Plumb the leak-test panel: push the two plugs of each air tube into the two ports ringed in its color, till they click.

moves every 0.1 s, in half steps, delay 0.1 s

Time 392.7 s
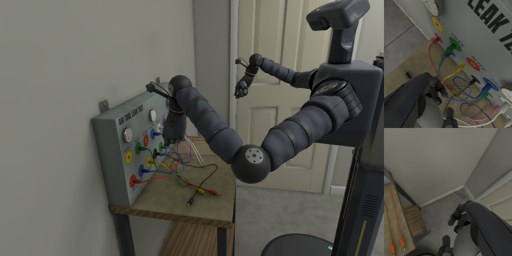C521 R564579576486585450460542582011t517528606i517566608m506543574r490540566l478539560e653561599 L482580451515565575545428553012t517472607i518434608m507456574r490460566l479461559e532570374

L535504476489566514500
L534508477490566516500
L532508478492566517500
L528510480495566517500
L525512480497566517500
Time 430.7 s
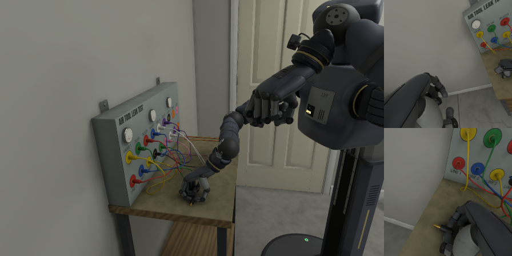C521 R494628414488592462405500530000t518535605i519557606m506543571r490540564l479540557e542588504 L538545367500600500599500515011t518472606i517434608m506457574r490460566l478461559e608541321

R501476501500502500500t501510496i502490496m500500497l500500498
R506456506499504499500i502489495m500500497r500500497l500500498
R510438510499506496500m500500497r500500497l500500498
R522420524496516490500e486474509
R540408542490530482500t501512494i503487493m500500497r500501497l500501498e487476513
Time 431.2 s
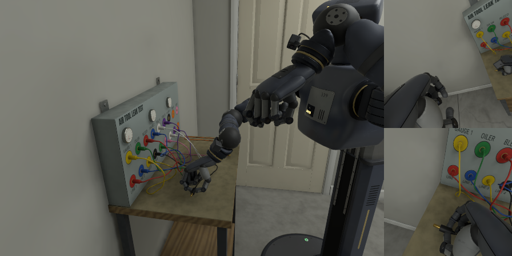C521 R497615417489591461407504537001t518535606i518557608m507543567r491540559l479540554e540584505 L538545367500600500599500515011t518472606i517434608m506457574r490460566l478461559e608541321

R552414564484540476500m500500497l500501498e485474530
R556428586483542475500t501515492i503485491l500501498e480458558
R555444601481542476500t502517490i504483488m500501498r499501499l500501498e480446584
R551454608481540479500t502519488i504481486r499501499e486438601
R550462613481538479500t503522487i505479485m500501499e497436612
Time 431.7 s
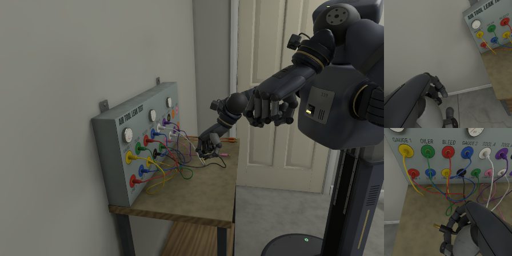C521 R511596440490586450430530565001t518535605i519557607m507544563r490541557l478542551e536572523 L538545367500600500599500515011t518472606i517434608m506457574r490460566l478461559e609541321

R547466615480538480500t503524484i505478483r500501499e510430622
R541468618480538483500e528454623
R531472623477540483500r500501499e548484620
R519474624474542486500t503523485
R503478626473544488500
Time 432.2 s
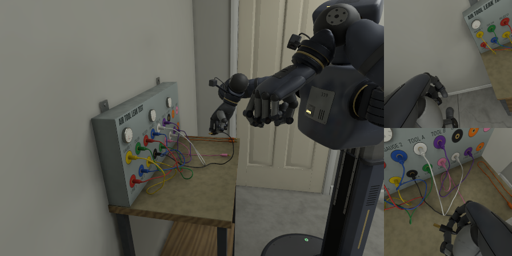C521 R520587471481576438462553576000t518535605i519557607m507545563r490543556l478542551e545563556 L538545367500600500599500515011t518472606i517434608m506457574r490460566l478461559e608541321

R483482623469546489500
R462488616469546492500t503522486i505479485
R443494610469548495500t502518489i504482488m500501499r500501499
R428500600467548499500t501515491i503485490
R412510582470546502500t502518489i504482488r500501500
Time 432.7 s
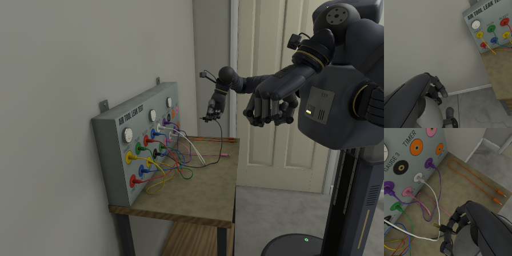C521 R507583502455557431499576565001t518535605i519557607m507545562r490543555l478542551e570561581 L538545367500600500599500515011t518472606i517434608m506457574r490460566l478461559e608541322

R396520558473542505500t502520488i504480486
R397522537479534505500t503522486i505478484m500500501e487534485
R413516524486522503500t503523485i505478483e476534476
R434510516493512502500
R453502510
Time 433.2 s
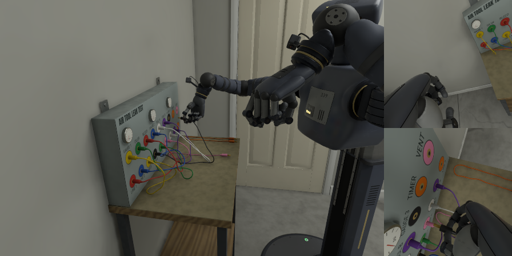C521 R482587513436545437512586549001t518535605i519557607m507546563r490544556l478542551e568566578 L538545367500600500599500515011t518472606i517434608m506457574r490460566l478461559e608541322

R473500505t503521486i505479485
Rt502518489i504482488m500500499r499500499l500501499
R499500499t502513493i503486492m500500498r499501498
Rt501510495i502489494
Rm500499500r500500499
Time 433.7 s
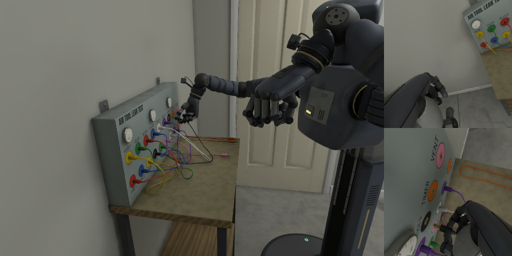C521 R478587514436545437512586549001t518535606i518557608m507546561r489544554l478543550e566567577 L538545367500600500599500515011t518472606i517434608m506457574r490460566l478461559e608541322

Rm500500501r500500501l500499501
hold
hold
hold
R496500501499502496500t502512494i503488492r500499500l501500500
R489500503496502490500
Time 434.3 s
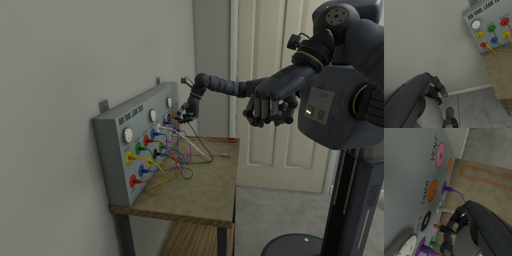C521 R478588514436545438513586549002t518535606i518557608m507546562r490544556l477542551e565567576 L538545367500600500599500515011t518472606i517434608m506457574r490460566l478461559e608541322

R486500503
R489500503t501512494
R492500503
R494500503
R496500501
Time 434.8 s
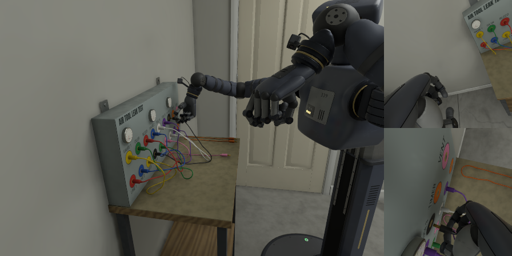C521 R475588514438546437516587547002t518535606i518557608m507546562r490543556l478542551e563568574 L538545367500600500599500515011t518472606i517434608m506457574r490460566l478461559e608541322

hold
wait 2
R500500500
R499502501501498501500
R496502501
R494500503
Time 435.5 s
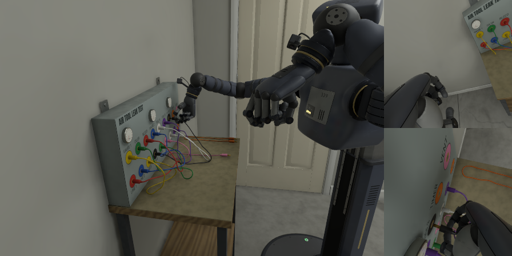C521 R474588515438546437515586548002t518535606i519557608m507546562r490543556l478542551e563568574 L538545367500600500599500515011t518472606i517434608m506457574r490460566l478461559e608541322

R493500502
R493500502
R493500502
R494498503
R494498503t502515493i503485491
